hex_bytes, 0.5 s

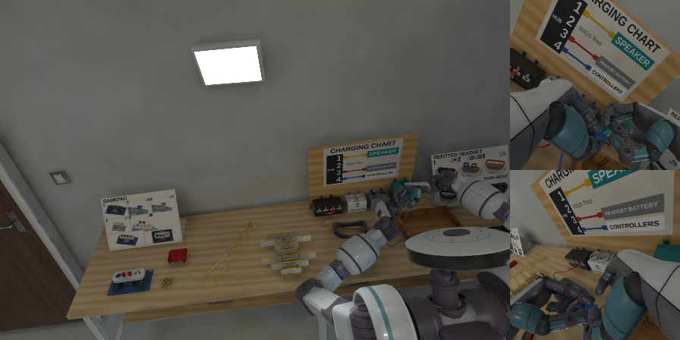R 598 1218 1318, -67 61 -42, -44 13 89, 13, tips 24 34 133, 26 81 136, 9 54 92. L 576 1221 1300, 80 38 47, 51 -1 -86, 0, tips 19 -44 153, 26 -70 156, 8 -55 79. Base. Camera 2186, -7 57 82, 99 12 0

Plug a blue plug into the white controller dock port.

78080761F800800800E49800800800800800800800800800800800800800800800FFF8157F78058008008008007F4800800800800
